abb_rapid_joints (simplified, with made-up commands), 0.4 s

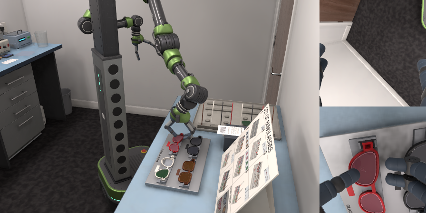R joints 96 36 39 -29 -100 -49, -21 -742 932, 3 -2 -100, 71 -71 3, 32, tips 0 -25 130, 12 24 131, -12 24 131. L joints -3 -46 143 0 -104 -12, 234 191 1058, 51 -16 -84, -82 20 -54, 126, tips 0 75 145, 12 -74 147, -12 -74 147. Torso joints 828. Base. Camera -600 -1721 1652, 39 81 -44, 90 -45 -2
T_ROB_R: MoveAbsJ [95.8,35.5,38.8,-28.9,-99.6,-49.2], v10, fine, tool0;
T_ROB_R: g_MoveTo 31.8;
T_ROB_R: Set_thumb [0.0,-25.2,129.6];
T_ROB_R: Set_index [11.5,24.0,131.1];
T_ROB_R: Set_middle [-11.5,23.5,130.9];
T_ROB_L: MoveAbsJ [-3.1,-46.5,142.7,0.4,-104.1,-11.7], v10, fine, tool0;
T_ROB_L: g_MoveTo 126.1;
T_ROB_L: Set_thumb [0.0,75.2,145.4];
T_ROB_L: Set_index [11.5,-74.1,146.5];
T_ROB_L: Set_middle [-11.5,-74.1,146.5];
Set_torso [828.3];
Set_base [0.0,0.0,0.0];

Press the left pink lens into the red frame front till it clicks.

T_ROB_R: MoveAbsJ [95.0,35.4,37.5,-29.8,-93.2,-54.7], v40, fine, tool0;
T_ROB_R: g_MoveTo 31.6;
T_ROB_R: Set_thumb [0.0,-25.1,129.6];
T_ROB_R: Set_index [11.5,24.1,131.1];
T_ROB_R: Set_middle [-11.5,23.7,130.8];
T_ROB_L: MoveAbsJ [-3.5,-46.5,142.7,0.4,-104.1,-11.3], v10, fine, tool0;
Set_base [0.0,0.1,0.0];
